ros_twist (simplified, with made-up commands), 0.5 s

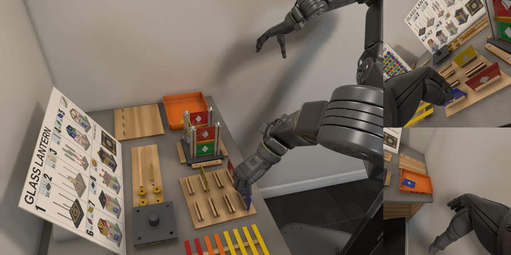R 400 -308 251, 0 0 -100, 95 -32 0, 81, tips 13 -10 103, 18 89 104, 3 90 105, -11 90 102, -24 88 86. L 433 166 63, 0 0 -100, -80 -60 0, 0, tips 12 -33 104, 17 -44 105, 3 -46 105, -10 -47 102, -24 -42 92. Base. Camera 450 691 695, 19 -75 -64, -97 -23 -1

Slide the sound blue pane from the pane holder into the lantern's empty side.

right_twist: {linear: {x: 0.000, y: 0.001, z: 0.000}, angular: {x: 0.00, y: 0.00, z: 0.00}}
right_gripper: {position: 0.081}
right_thumb: {thumb_x: 0.000, thumb_y: 0.000, thumb_z: 0.000}
right_index: {index_x: 0.000, index_y: 0.000, index_z: 0.000}
right_middle: {middle_x: 0.000, middle_y: 0.000, middle_z: 0.000}
right_ring: {ring_x: 0.000, ring_y: 0.000, ring_z: 0.000}
right_little: {little_x: 0.000, little_y: 0.000, little_z: 0.000}
left_twist: {linear: {x: 0.000, y: -0.001, z: 0.056}, angular: {x: 0.01, y: 0.00, z: -0.31}}
left_gripper: {position: 0.000}
left_thumb: {thumb_x: 0.000, thumb_y: 0.000, thumb_z: 0.000}
left_index: {index_x: 0.000, index_y: 0.000, index_z: 0.000}
left_middle: {middle_x: 0.000, middle_y: 0.000, middle_z: 0.000}
left_ring: {ring_x: 0.000, ring_y: 0.000, ring_z: 0.000}
left_little: {little_x: 0.000, little_y: 0.000, little_z: 0.000}
cmd_vel: {linear: {x: 0.000, y: 0.000}, angular: {z: 0.000}}
